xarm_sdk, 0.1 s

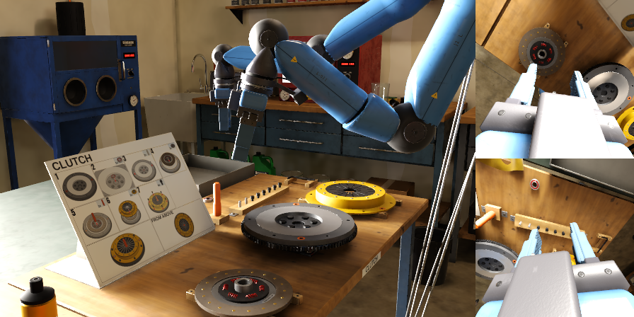R 672 -405 1067, 0 0 -100, 0 -100 0, 50. L 541 248 1125, 25 1 -97, 7 -100 0, 58. Base. Camera 422 1233 1343, 12 -97 -23, -99 -12 -1
right.set_servo_cartesian([672.1, -405.1, 1066.6, 179.9, 0.2, 0.0])
right.set_gripper_position(454)
left.set_servo_cartesian([541.4, 247.8, 1125.1, 179.9, -14.3, 3.9])
left.set_gripper_position(524)
base.move(0.0, 0.0, 0.0)

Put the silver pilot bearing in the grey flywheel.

right.set_servo_cartesian([671.3, -404.8, 1067.3, 180.0, 0.0, 0.0])
left.set_servo_cartesian([540.6, 248.1, 1125.6, 179.9, -14.3, 3.9])
base.move(11.7, -3.7, 2.8)
